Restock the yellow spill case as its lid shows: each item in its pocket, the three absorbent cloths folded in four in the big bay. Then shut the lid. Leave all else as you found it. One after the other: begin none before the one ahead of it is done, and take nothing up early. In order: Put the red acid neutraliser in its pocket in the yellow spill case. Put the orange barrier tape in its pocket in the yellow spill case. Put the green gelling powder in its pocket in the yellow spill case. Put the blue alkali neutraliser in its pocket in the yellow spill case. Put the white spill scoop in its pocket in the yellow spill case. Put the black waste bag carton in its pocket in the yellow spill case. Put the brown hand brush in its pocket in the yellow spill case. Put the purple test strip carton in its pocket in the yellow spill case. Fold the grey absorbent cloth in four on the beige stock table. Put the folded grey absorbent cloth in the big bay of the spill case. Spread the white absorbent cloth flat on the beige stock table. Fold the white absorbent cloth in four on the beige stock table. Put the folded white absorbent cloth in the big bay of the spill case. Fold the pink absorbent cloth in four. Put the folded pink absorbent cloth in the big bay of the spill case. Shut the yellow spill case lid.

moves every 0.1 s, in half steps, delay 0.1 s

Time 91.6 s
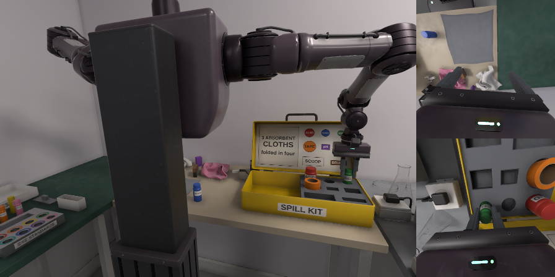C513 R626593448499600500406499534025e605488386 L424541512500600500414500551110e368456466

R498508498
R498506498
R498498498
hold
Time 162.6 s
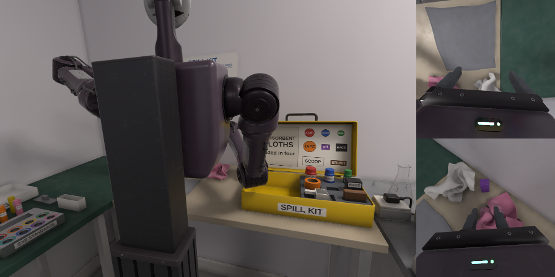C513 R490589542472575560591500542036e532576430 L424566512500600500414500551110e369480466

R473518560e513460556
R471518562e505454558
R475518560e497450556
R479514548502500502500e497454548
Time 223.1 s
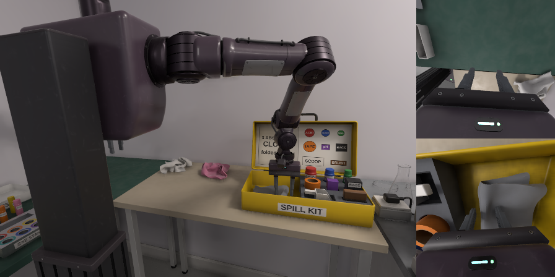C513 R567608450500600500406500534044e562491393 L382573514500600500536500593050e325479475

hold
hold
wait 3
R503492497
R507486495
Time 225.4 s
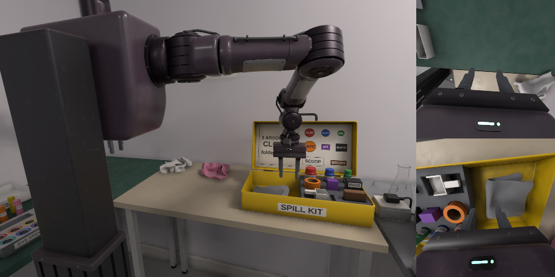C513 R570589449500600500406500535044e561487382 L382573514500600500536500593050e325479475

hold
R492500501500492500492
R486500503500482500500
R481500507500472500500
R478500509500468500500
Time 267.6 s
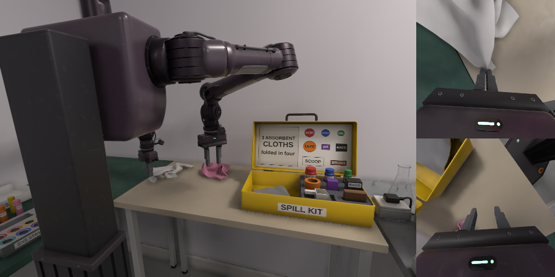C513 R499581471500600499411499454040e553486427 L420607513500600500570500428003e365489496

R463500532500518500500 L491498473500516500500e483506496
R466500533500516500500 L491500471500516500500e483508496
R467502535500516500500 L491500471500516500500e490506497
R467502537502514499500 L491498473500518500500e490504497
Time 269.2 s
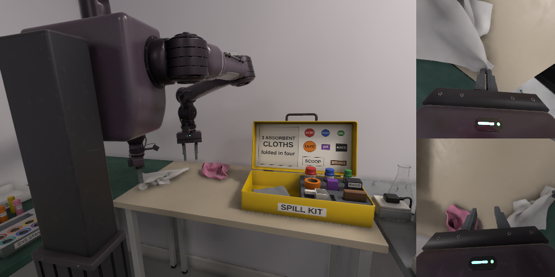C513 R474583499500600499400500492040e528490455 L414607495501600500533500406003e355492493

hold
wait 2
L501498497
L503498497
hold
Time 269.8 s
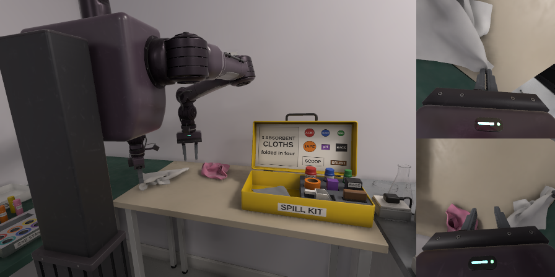C513 R474583499500600499400500492040e528490455 L414607495501600500534500406003e355492493

hold
hold
R496502500500492500495 L499500498501500497500
R490504502500482500500 L499500498503500492500
R484506504500472500500 L499500498504502488500
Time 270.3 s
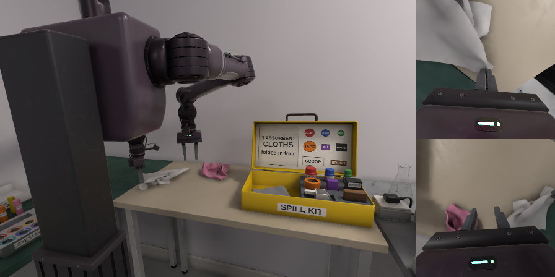C513 R474583499500600499401500490040e527490455 L415607495501600500534500406003e354492493

R481506506502466499500 L501500497506502487500
R481506506502466499495 L501500497506500487500
R483508505500466500500 L501500497505500485500
R483508505500466500495e474494515 L502498499505500485500
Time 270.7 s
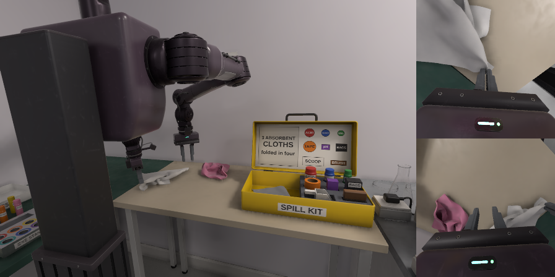C513 R470585501500600500406500467030e523490458 L414607495510599504533500406003e348493490

R481508506501466502500 L501498497505500485500e463514478
R481508506501466502500 L501500497505500485500
R481508506502466499500 L501500497506500487500e468514478
R483506505502466499500 L501498497506500487500
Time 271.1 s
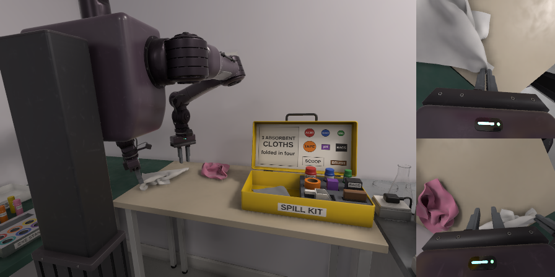C513 R465587502500600500418500443025e519489460 L415608495522597507534500406003e339495485

R483506505500466500500 L499498498505502485500
R483508507500466500500 L501498497505502485500
R481508506500466500500 L501500497506500487500
R483508505500466500500 L501500497506500487500
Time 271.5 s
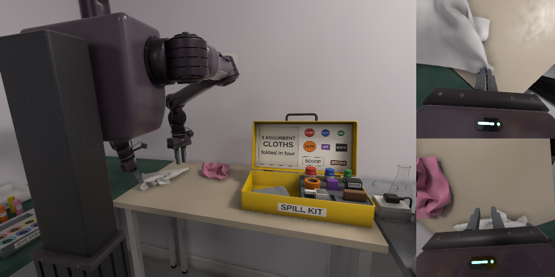C513 R461589504500600500436500423025e513488462 L415607495532594511533500406003e332496480

R483508505501466502500 L501498497505500485500e473508476
R483508505501466502500 L501498497505500485500
R484508502502466499500 L501498497505500485500e478510477
R484510502502466499500 L501498497505500485500
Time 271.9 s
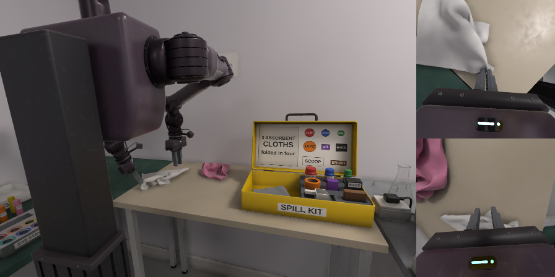C513 R457592506500600500459500409025e508488464 L414608495542590515533500406003e327497475

R482512503500466500500 L501498497506500487500
R476516505500466500500e461502509 L501498497506500487500
R473522507500466500500e455506507 L501498497505500485500
R470526506500466500500e453510506 L501498497505502485500
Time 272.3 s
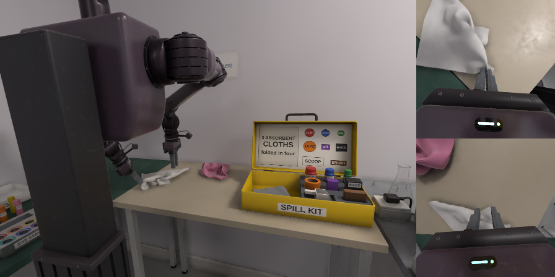C513 R452595507500600500485500401025e502488466 L415608495551584518534500406003e323499471

R469530504503466501500 L499498498506500487500
R471530503503468501500 L501498497504500488500
R475526501500472500500 L501496497504500488500
R480520499500478500500 L501496497505500491500
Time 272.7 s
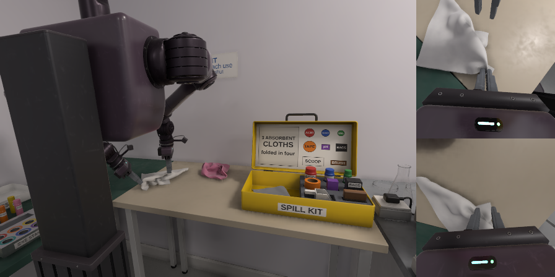C513 R445601509500600501511501401025e493491467 L414607495559578520533500406003e321500468

R487514501500484500500 L501496497504500494500e497508493
R494506500e488516498 Le497506493
hold
R503498497502500499500
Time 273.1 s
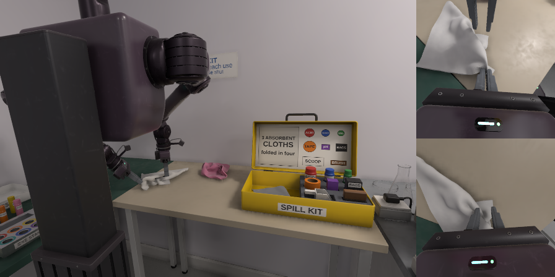C513 R441605509500600500523500403025e488494467 L414607495563574523534500406003e319501466

hold
hold
hold
hold
R503498497
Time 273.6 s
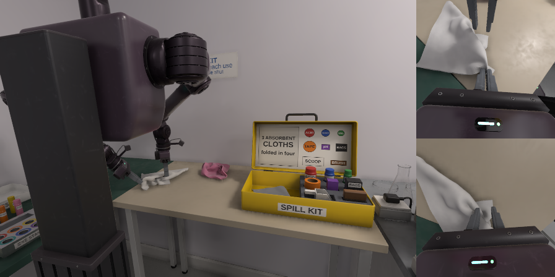C513 R441605509500600500524500403025e488494467 L414607495563574523534500406003e319501466

R505500496
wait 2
R501498497
hold
R504500499
R509502501
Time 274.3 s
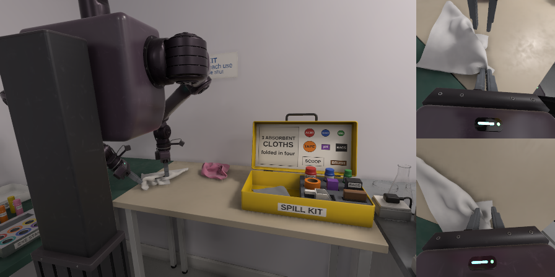C513 R442605509500600500523500403025e488494467 L414607495563574523534500406003e319501466

R515506500
R520508503498498501500
R520510503e504520499
R519514503500498500500e505522496
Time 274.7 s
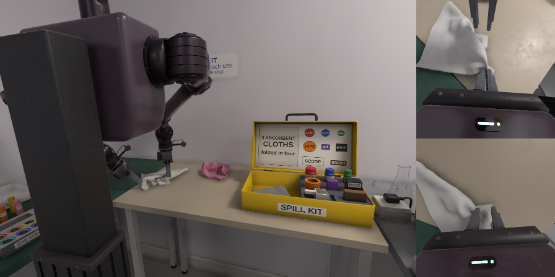C513 R444607510500600500524500403025e489495467 L414607495563574523534500406003e319501466

R513516501e500520496
R504518499
R494518496
R487516494
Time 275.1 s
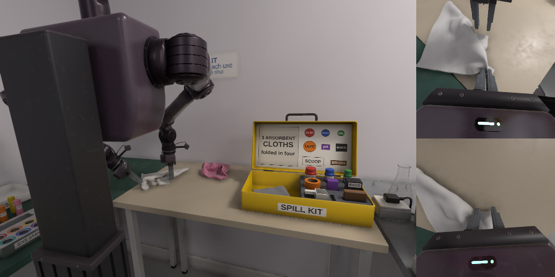C513 R447611511500600500525500403025e490499466 L414607495563574523534500406003e319501466

R484510493
R484502493
R487502494
R491504495e491518495
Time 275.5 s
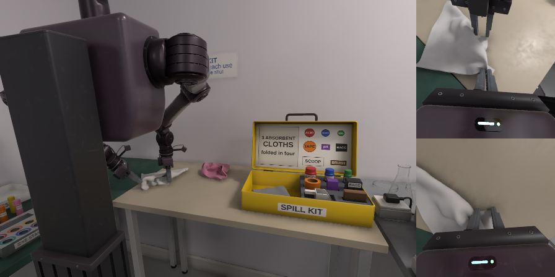C513 R443613510500600500525500403025e487502466 L414607495563574523534500406003e319501466

R498504494e498518494
hold
hold
hold
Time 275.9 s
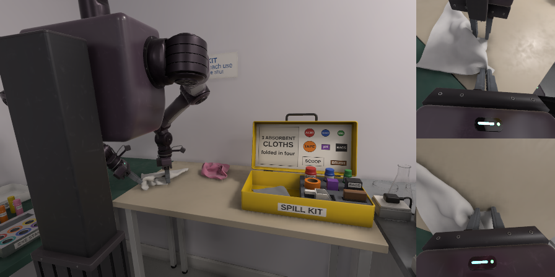C513 R442614510500600500525500403025e486504465 L414607495563574523534500406003e319501466

hold
R501500497
R501502497
hold
R500502496
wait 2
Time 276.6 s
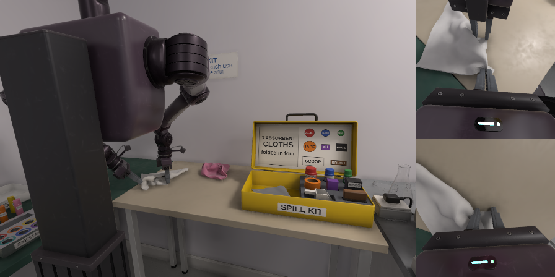C513 R442614510500600500525500403025e486504465 L414607495563574523534500406003e319501466

R501504497
hold
R502502495
hold
hold
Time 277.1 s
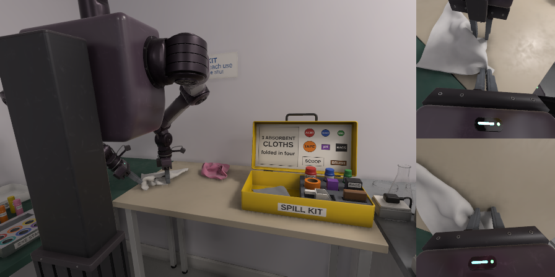C513 R442614510500600500525500403025e486504465 L414607495563574523534500406003e319501466

hold
hold
hold
hold
R500504496
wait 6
R502502495
hold
hold
hold
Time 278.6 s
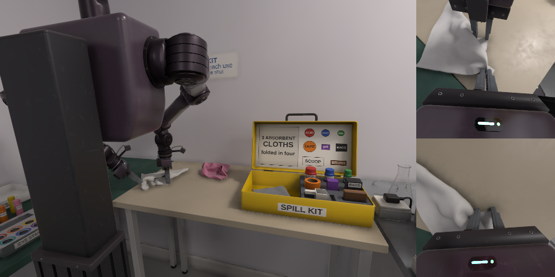C513 R442614510500600500525500403025e486504465 L414607495563574523534500406003e319501466

R501504497
hold
R502502495
hold
hold
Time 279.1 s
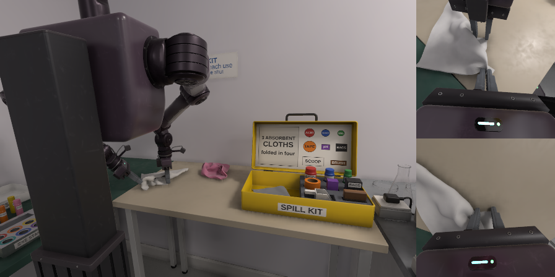C513 R442614510500600500525500403025e486504465 L414607495563574523534500406003e319501466

hold
R500504496
hold
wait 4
R502502495500500500490
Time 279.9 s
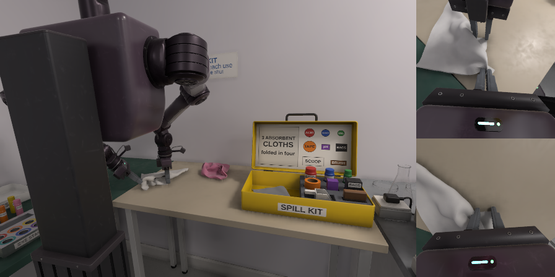C513 R442614510500600500525500403025e486504465 L414607495563574523534500406003e319501466

R502502495500500500490
R501504497498500501490
R500504496498500501490
R502500495500500500492
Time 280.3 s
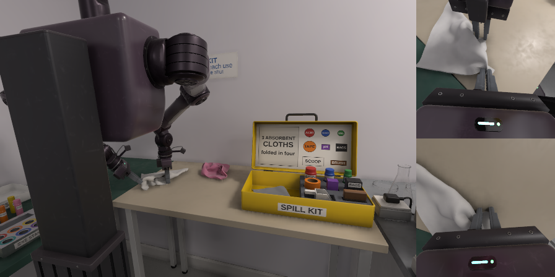C513 R442615510500600500525500403015e486505465 L414607495563574523534500406003e319501466

R503502497500500500492
R501502497500500500495
hold
R501504497
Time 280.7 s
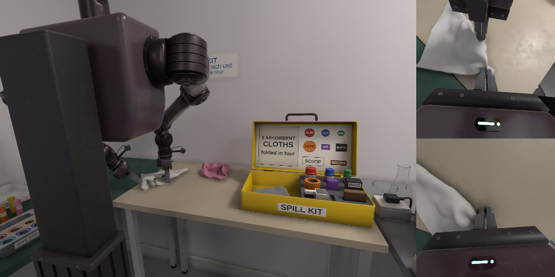C513 R442615510500600500525500403005e486505465 L414607495563574523534500406003e319501466

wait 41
R502504495
hold
hold
hold
hold
hold
hold
hold
hold
hold
R501496497
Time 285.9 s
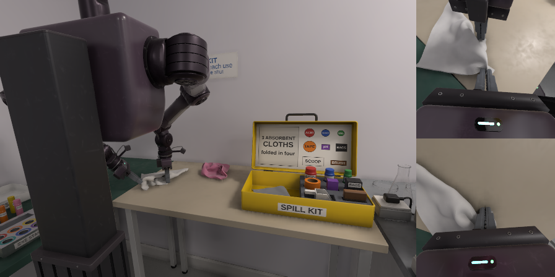C513 R442615510499600500525500403002e486505465 L414607495563574523534500406003e319501466

R503492497
R503488497
R506482498
R510482498
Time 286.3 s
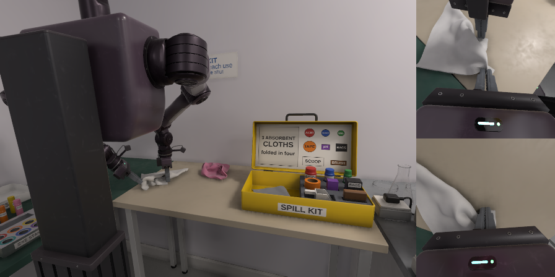C513 R442613510500600500525500403001e487504465 L414607495563574523534500406003e319501466

R513484499
R513486501
R511492500
hold
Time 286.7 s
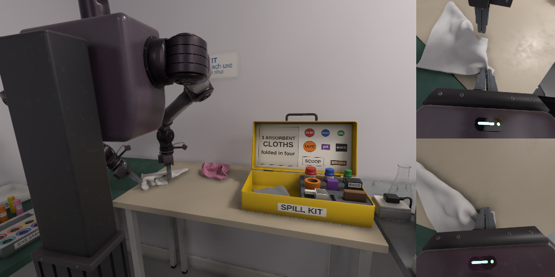C513 R445610511500600500525500403001e490502466 L414607495563574523534500406003e319501466

hold
R497498493
R492498490
R489498487
